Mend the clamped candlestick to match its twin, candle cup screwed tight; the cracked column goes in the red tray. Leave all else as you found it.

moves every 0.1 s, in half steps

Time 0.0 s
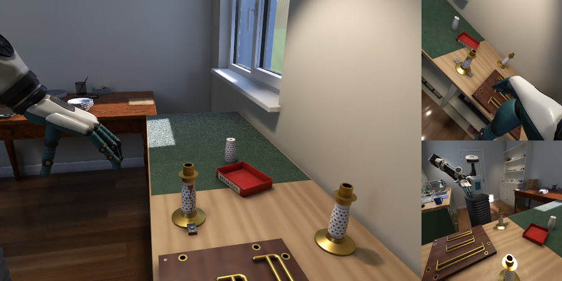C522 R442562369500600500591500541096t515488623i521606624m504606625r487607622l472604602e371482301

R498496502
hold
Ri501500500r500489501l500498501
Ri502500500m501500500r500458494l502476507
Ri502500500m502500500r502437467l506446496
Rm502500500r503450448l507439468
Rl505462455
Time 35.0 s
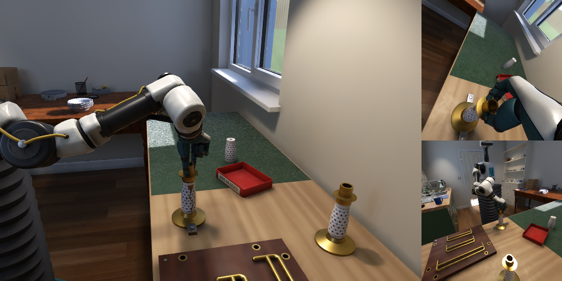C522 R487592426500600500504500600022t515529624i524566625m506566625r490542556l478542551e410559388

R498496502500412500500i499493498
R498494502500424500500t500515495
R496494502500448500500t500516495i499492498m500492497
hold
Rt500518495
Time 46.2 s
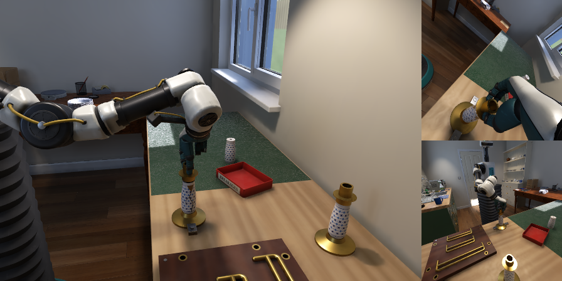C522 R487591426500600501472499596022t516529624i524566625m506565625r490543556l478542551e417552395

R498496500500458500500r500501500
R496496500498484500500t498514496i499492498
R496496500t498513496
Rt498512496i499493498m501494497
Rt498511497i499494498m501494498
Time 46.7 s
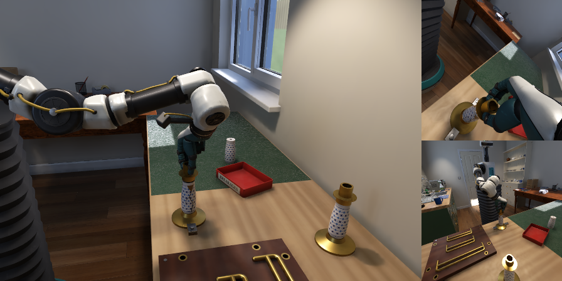C522 R487591426500600500461500592022t516528624i524566625m506565625r490543556l478542551e421545401

R496496500498504500500t499505499i500497499m500497499
R496496500500512500500t501500500i500501500m499500500
R496496498500534500500t500498500i500503500m499502500
R496496498500560500500t500496500i500504500m500504500
R496496500500584500500t500497500
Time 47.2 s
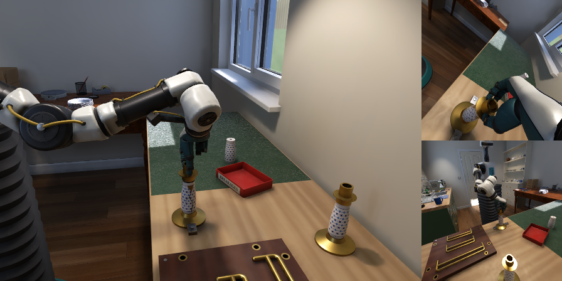C522 R487591426500600500488500599029t516525624i524569625m506569626r490543556l478542551e417552395

R494496500500600500500m500502500
R494496502500610500500r500499502l500499501
R494496504500614500500m500501500r500498503l500498503
R496496504502614500500r500498503l501498503
R496498504502616500500r500498503l501498503
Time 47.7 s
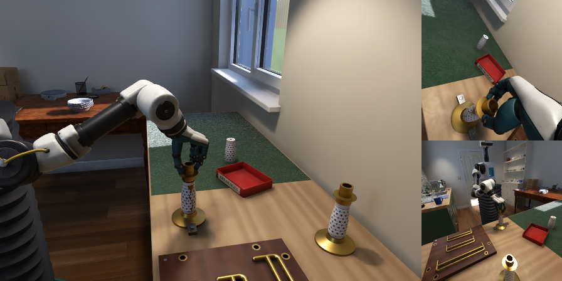C522 R486591426500600500573500569032t516524624i524570625m506570626r490541559l478540554e401568384

R498498504500618500500r500498503l501498503
R498498504498620500500t499500500r500498503
R498498504498620500500r500500502
R498498502498622500500r500500502l500500502
R498496502498624500500r500500502
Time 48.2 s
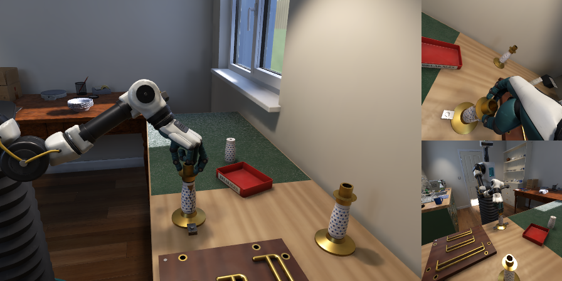C522 R486591426501600501597500474032t515524624i524570625m506571626r490539563l479538557e393576406

R498496502498626502500r500500502
R498496504498624502500r500500502l501501501
R498496504498624502500
R496496504498618502500r500501501l500501501
R496494502498580502500r500501501
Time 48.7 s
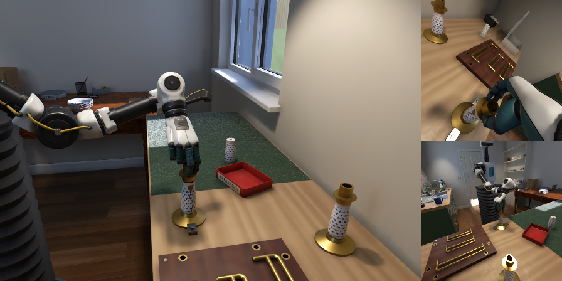C522 R487591426501600501529500404032t515524624i524570625m506571626r490540565l479539559e403563426

hold
hold
hold
hold
Rt500505500i499495500m501495500
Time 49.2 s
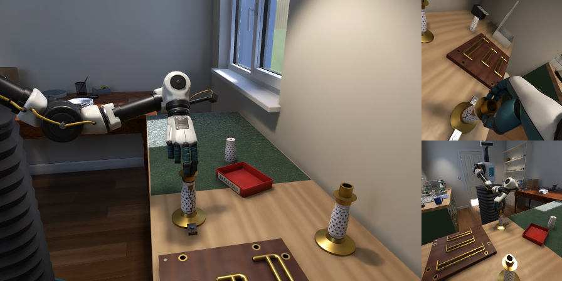C522 R486591426500600500522500403031t515524624i524570625m506570626r490540566l478539559e405560428

R498496502500498500500
R498496500500496500500m500494500
R496496500500492500500t501504499m500498499
R496498500500480500500t502515496i499493498m499493497r500500498l501500498
R496498502500462500500t503525492i499489497m499490495r500500497
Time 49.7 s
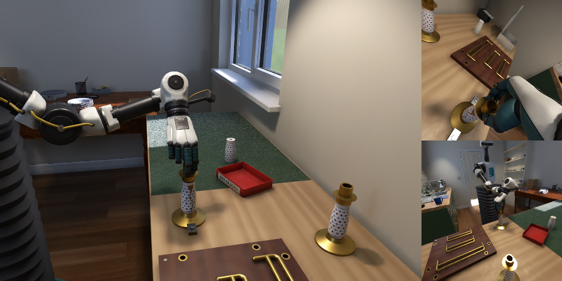C522 R486591426500600500532500405023t516528624i523566625m506565625r490540565l479539558e404561427

R498496500500430500500t501516495i499492498m500493497l501500497
R498496500500404498500t500514496m500495498r500500497
R496496498500388498500t499513496i499493498r500500497l501500498
R496496498500386498500t499514496m500494498r500500497l500500498
R498496500500384500500
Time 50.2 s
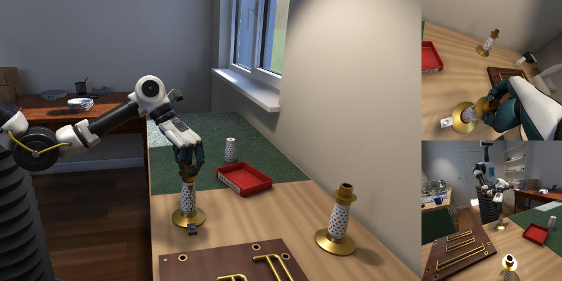C522 R486591426500600500592500460022t516529624i524566625m506565625r490540561l479539555e394574415

R498496500500384500500t499516495i499491497m500493497r500500497l500500498
R498496500500384500500t499518494i498490497m500492497l500501498
R498496500500384500500r500501497l500501498
R498496500500384500500l500501498
R498496500502384500500t499519494i499490497
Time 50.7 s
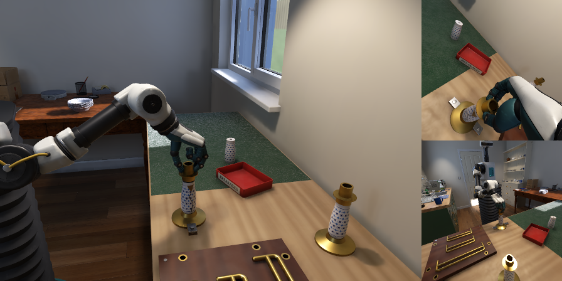C522 R486591426500600499584500554022t516529624i523566625m505565625r490541557l478541552e396573391

R498496500502382502500r499501499l500501499
R498496500502384502500
R498496500502386502500
R498494500502390500500t500518494r500502499
R498494500500400500500
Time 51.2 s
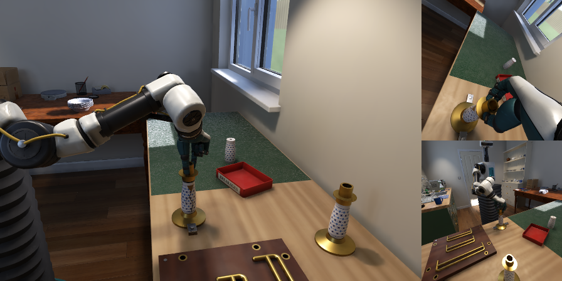C522 R487591426500600500504500600021t515529624i524566625m505565625r490542556l478541551e410559388

R498496500500412500500
R498494500500424500500
R496494500500448500500
hold
hold
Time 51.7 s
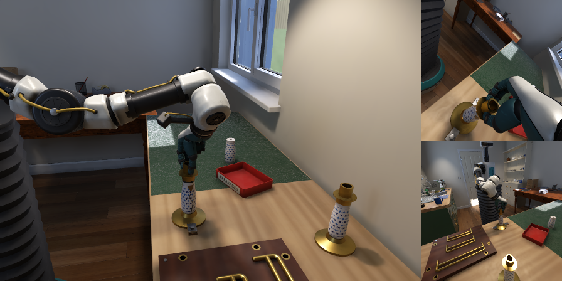C522 R487591426499600500460500592021t515529624i524566625m505566625r490543556l478541551e421545401

hold
Rt499517494m501492497
Rt499514496i498492498m501494498
R496496500500506500500t500505499i499497499m500497499
R496496500500514500500t500499500i500501500m499501500
R496496500500540498500t500497500i500503500m499503500
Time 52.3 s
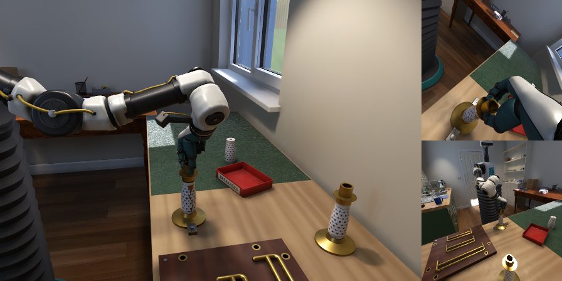C522 R487591426499600500464500593024t514528624i524567625m506567625r490543556l478541551e420547400

R496496500500564498500
R494496500500590500500t501499500
R496496500500604500500t501499500m500501500r500499501l500499501
R494498502500612500500
R496496504502612500500t500499500
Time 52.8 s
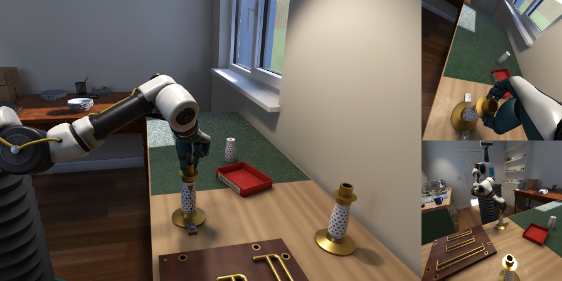C522 R487591425500600499536501593029t515525624i524570625m505569625r490542557l478541552e406563385

R496496506502614500500i500499500
R496496504500616500500
R496498504500618500500r500500502l501500501
R498496502500620500500t500499500i500501500m501500500r500500504
R498498502498620500500l500500502
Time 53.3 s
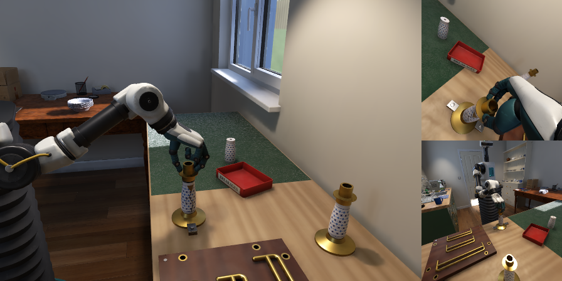C522 R486591426500600501598500522029t515525624i524569625m505569625r490542559l478541553e394575396

R498498502498622500500m501501500r500500504l500499505
R498498504498624502500
R498498504498626502500l501499504
R498496504498626502500r500500502
R498498504498626502500
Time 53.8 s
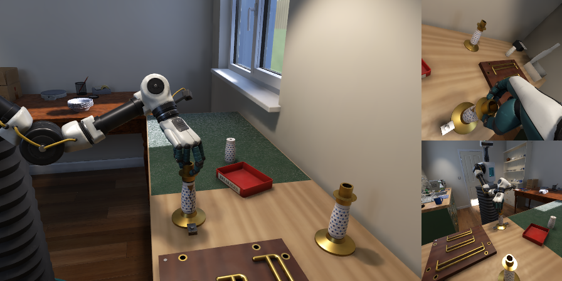C522 R487591426501600501575500434031t515524624i524570625m506570625r490542563l479539558e397570421

R496496502498612502500r500500502l500500501
R496494502498568500500t500499500r500499501l500500501
R496494500498528500500r500499501
Rr500499501
hold
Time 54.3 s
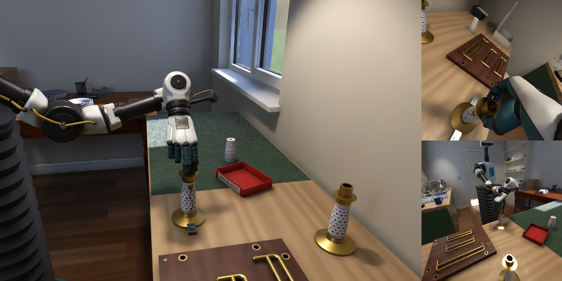C522 R487591426500600500522500402032t515523624i524570625m506570625r490541565l479539559e405560428

Rt500501500i500499500m500498500
Rt500503500i500496500m500495500
R496498502500498500500
R496496502500496500500t500503500i500496500m500496500
R496496502500494500500t500500501i500497500m500501500
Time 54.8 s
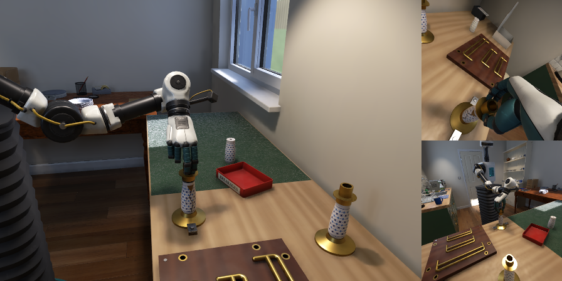C522 R486591426500600500523500403026t515526624i524567625m506567625r490540566l479539559e405560428

R496496500500484500500t501507499i499497499m500496498l500500499
R496496500500468500500t502518495i498492497m500490496r500500497l500500498
R496496500500440500500t502523492i498489496m499488495l501500497
R498496500502412500500t501518494i499491497m499492497r500500497
R498496500502390500500i499489497m500491497r500500497l501501497
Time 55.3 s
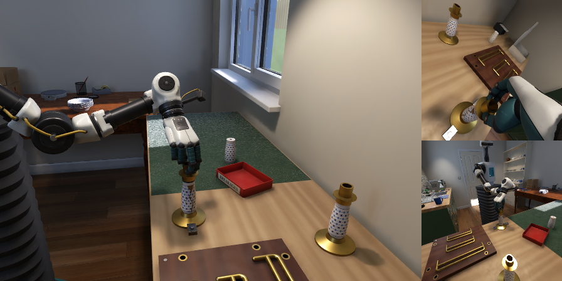C522 R486591426500600500558500418022t516528624i523566625m506565624r490540563l479539557e399568423

R498496500500384498500t500518494
R496496500500384498500r500500497l500501498
R496496502500384500500t500519494r500500497l500500498
R496496502500384500500t500521494i498488497m499490497l500500498
R496496502500384500500t500523493i498487497m499489496r500501498l500501498
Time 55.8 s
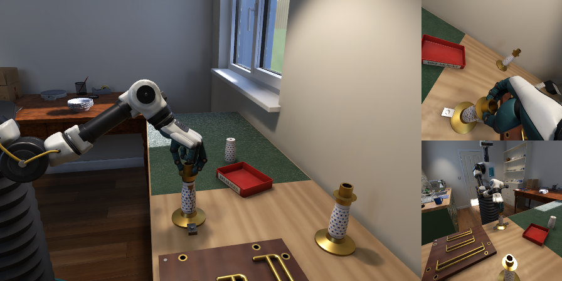C522 R487591426500600500600500502022t516528624i524566625m506565625r490540558l479540553e393576402

R496496500500384500500t500522493l500501498
R496496500500382500500t500520493i499488496m500490496r499501498
R496498500502384502500t500518495i499489497m500491497r499501499l500501499
R496496500502384502500t500516495i499490497m500492497
R498496500502386502500t500515496i499492498r500502499
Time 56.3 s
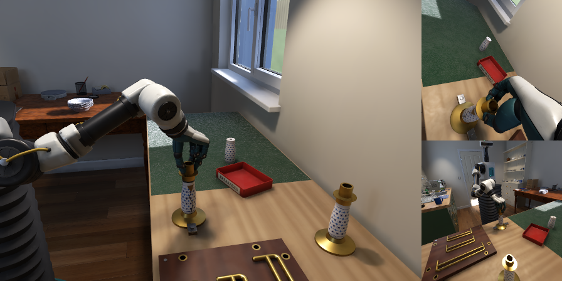C522 R487591426500600500554500584022t515528624i524565625m505565625r490542556l478542551e403566384

R498496500500388502500t500514496m501493498
R498496500500398500500t499513496
R498496500500410500500
R498494500500418500500t499513496i498493498m500494498
R496492500500440500500
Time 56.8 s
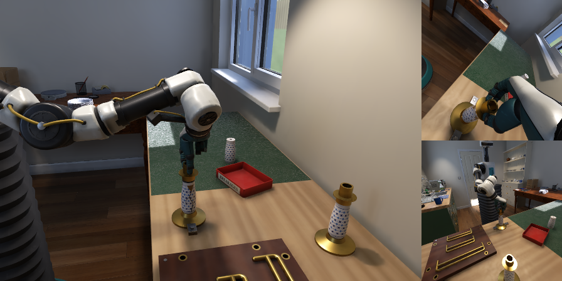C522 R487591426500600500474500596022t515528624i524566625m506565625r490543556l478542551e418550397

R496490500500468500500
R494490498t501515496i499492498m500492497
hold
Rt502516496
hold
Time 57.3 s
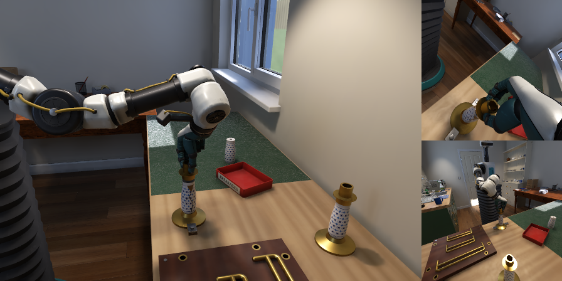C522 R487590426499600500460499592022t514528624i524565625m506565625r490543556l478542551e421545400

Rt502515496
Rt502519494i498490497m499491496
R496488500t502525491i498487496m499487495
R496478500t503526490i498486495
R496466502t503528490i498484495m500485495
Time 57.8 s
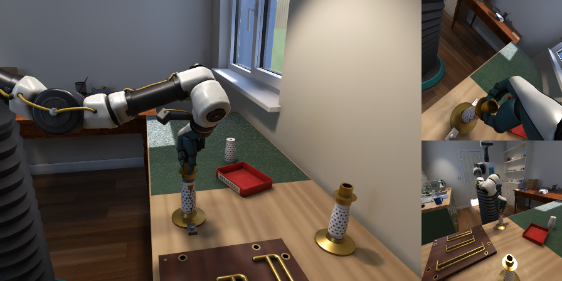C522 R487589426499600500460500592021t515529624i524565625m506565625r490543556l478542551e421545400

R498462506500506500500i497484495m500485494
R498472518500516500500
R500492530500528500500t502526490i497486495m500487494
R502520546500544500500t502524492i497487496m500488495
R504544556500556500500t502522493i498488497m500489496
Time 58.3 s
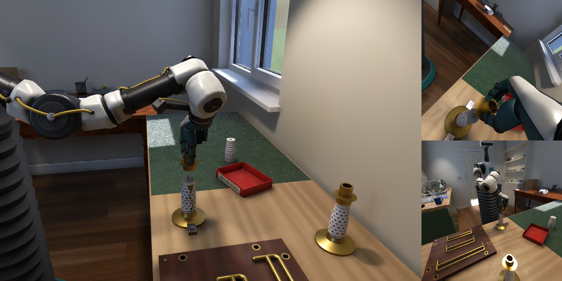C522 R488586431499600500477500597021t515528624i524564625m506564625r490543556l478542551e419549400

R506562564500564500500t502521493i498489497
R507568566500566498500t502520494m500490496
R507570568500568498500t501519494i498489496
R507568568500568498500t501518494i498490496m500491496
R506562564500570498500t501518495i498490497
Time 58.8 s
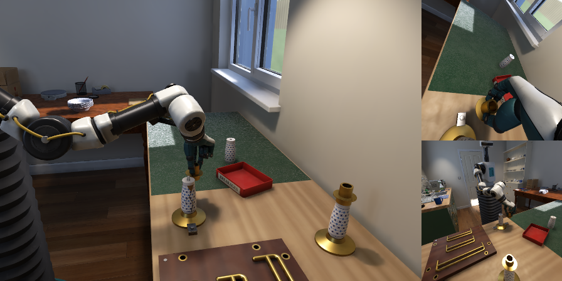C522 R490603447499600500532500595021t515528624i525565625m506564626r490543556l478542551e408563406

R506554554500570498500t501519494
R504540540500568498500t502523493i497488497m500489496
R502524526500568498500t502523492i497488496
R498512514498568498500
R498506506498564498500t502522493
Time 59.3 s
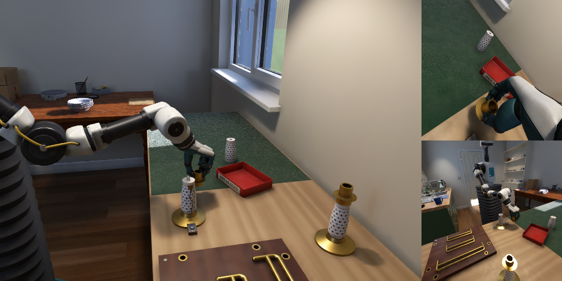C522 R492612456499600501579500561021t515528624i524565625m506564626r490543556l478542551e398571417

R496514502498552498500
R498526500500538498500
R498536500500522500500
R498538500500512500500
R498530500
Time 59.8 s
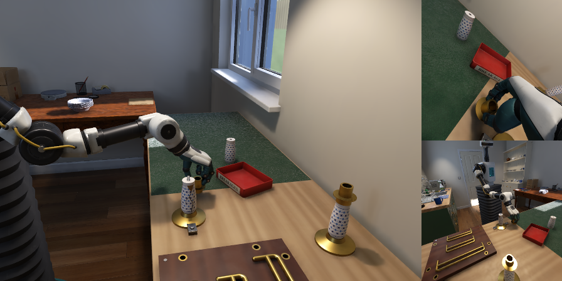C522 R492619456500600501594500535022t515528624i524565625m506564626r490543556l478542551e394572421

R496522500
R496510500t501521494m500490496
R496504500
hold
R498498500t501521493i498489497
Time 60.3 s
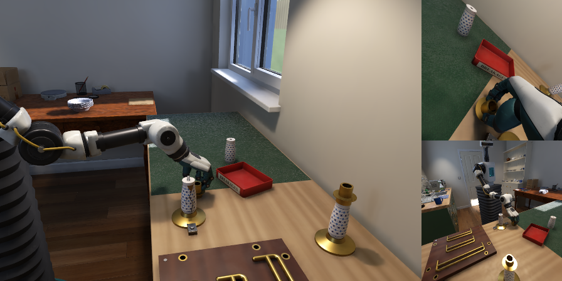C522 R492623456500600501594500535022t515527624i524565625m506564625r490543556l478542551e393573421

hold
hold
Rt501515496i499492498m500493498
Rt500504499i500498499m500498499
Rt500499500i500501500m500501500
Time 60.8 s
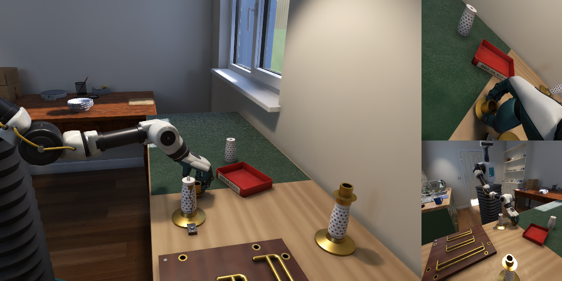C522 R492623456500600501594500535023t515527624i524565626m507564626r490543556l478542551e393573421

R498496500t500497500i500504500m500503500
Rt500495500i499505500m500506500
Rt500483500i500517500m500516500r500500503l500500503
Ri500516500m500518500r500498506l501498505
Rt500489500m500513500r500496505l500499503
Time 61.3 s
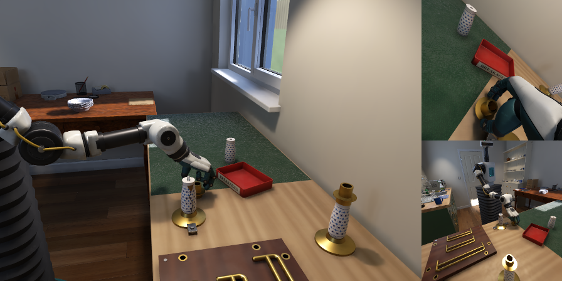C522 R492623456500600501594500535053t515512625i524580626m507580626r490543559l478541554e393573421

Rt500497500r500498505l501498505
R498496502m500501500r500501503
R498494502r500501503
R498484502r500500502l500500502
R496470498
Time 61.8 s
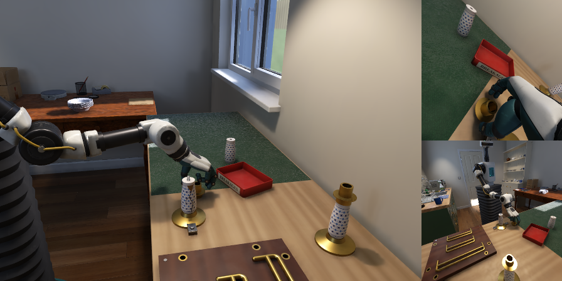C522 R492623456500600501594500535060t515509625i524584626m507585626r490541565l479539559e393572421

R496452492504504502500r500499501
R494436482510510504500
R492420466520520506500
R486416448528530508500
R481414428538538508500
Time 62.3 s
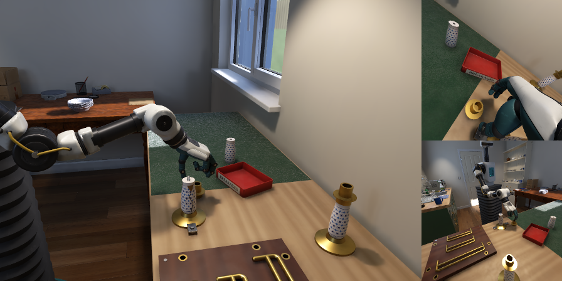C522 R490607450498599513597499523060t515509625i524584626m507585626r490540566l479539560e393575414

R479416418544544508500
R477430414550546504500
R475452418550546500500
R473482418550546496500
R473504422548546494500
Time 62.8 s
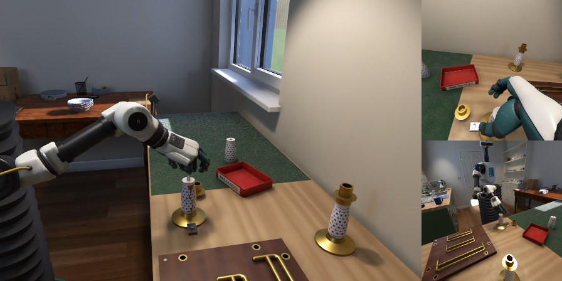C522 R485593431509586550599499484060t515509625i524584626m507585626r490540566l479539560e385578383

R473522428546546490500
R478530440540542488500
R488536464532532488500
R500538488522522490500
R510538514512512494500
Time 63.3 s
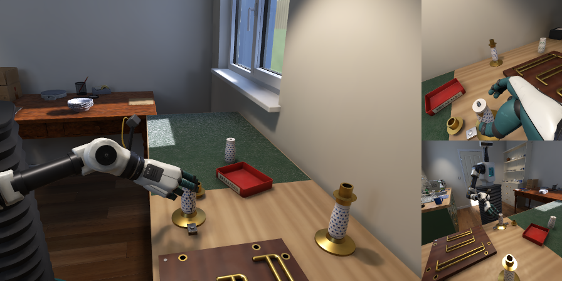C522 R482600419534566567589499455060t515509625i524584626m507585626r490540566l479539560e370579368

R516536530506506498500
R516528534
R512522528
R508512518
R504506510
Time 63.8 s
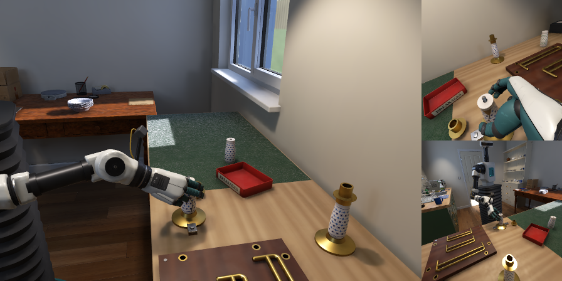C522 R486607425536564568588500453060t515509625i524584626m507585626r490540566l479539560e370583379

hold
R498498502
hold
hold
Rt500506500i500493500m500493500
Rt500511500i500488500m500488500
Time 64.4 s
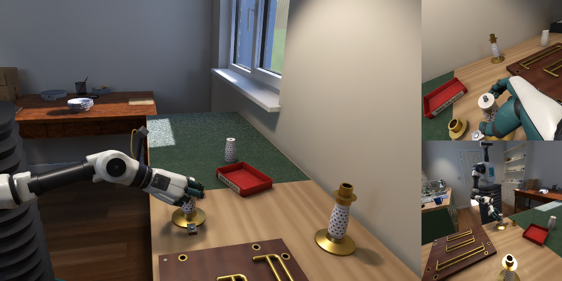C522 R486608426536564568588500453054t515512625i524580626m507581626r490540566l479539560e370583380

Rt500511500i500488500m500488500
Rt500510500i500487500m500487500
Rt500510500i500494500m500494500
Rt500502500i500494500m500500499
Rt500505499i499497499m499496498
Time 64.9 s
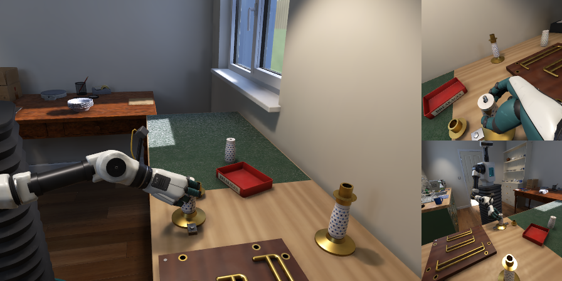C522 R486608426536564568588500453034t515521625i524569626m507572626r490540566l479539560e370583379

Rt501514496i499492498m499491497r500500498l500500498
Rt502522494i498489497m499487496r500500497l501500497
Rt502522494i499489497r500500497
R498494502t502524494i498487497m500486496r500500497l501501497
R498486500r500500497
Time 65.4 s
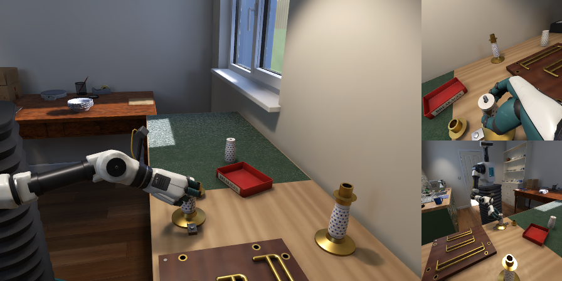C522 R486608426536564568588500453031t515522624i524568626m506570626r490540562l479540556e370583380

R498472500r500500497l500500498
R498446502i499488496r500500497l500500498
R496426502
R496408500t502523493r500501498l500501498
R496402500
